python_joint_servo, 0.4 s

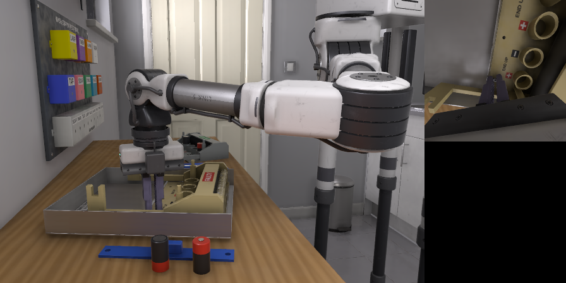R joints -53 80 90 117 99 95 34, 672 -46 34, 0 -1 -100, -99 14 0, 8. Torso joints 675. Base. Camera 861 565 278, -45 -87 -19, -89 46 -1
arm.servo_j([-0.925, 1.392, 1.564, 2.042, 1.723, 1.651, 0.598])
arm.gripper.move(0.008)
torso.move(0.675)
base.move(0.000, 0.000, 0.000)

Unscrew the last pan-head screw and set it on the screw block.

arm.servo_j([-0.922, 1.345, 1.529, 2.038, 1.749, 1.705, -0.393])
arm.gripper.move(0.000)
